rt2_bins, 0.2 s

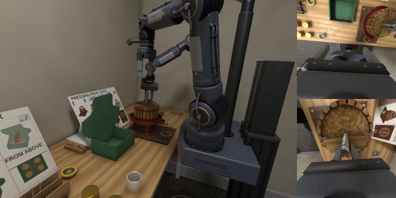R 444 -175 216, 0 0 -100, 100 0 0, 28. L 365 94 417, 0 0 -100, 0 -100 0, 110. Base. Camera 70 792 482, 35 -90 -24, -93 -38 6

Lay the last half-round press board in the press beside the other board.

0 128 126 138 128 128 128 191 128 128 128 128 128 128 0 128 128 128
